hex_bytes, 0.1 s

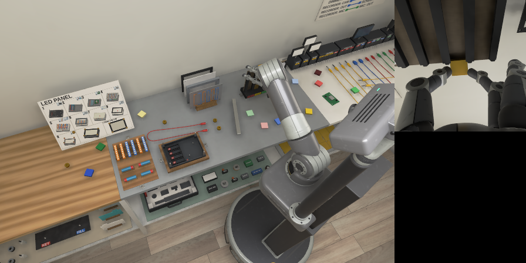R 379 1117 1161, -36 -3 93, -92 -13 -36, 35, tips 0 -32 176, 30 111 168, 0 27 178, -30 106 171. Base. Camera 1334, 0 84 54, 100 0 0

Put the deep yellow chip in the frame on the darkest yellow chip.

800800800800800800DCA800800800800800800800800800800800800800800800
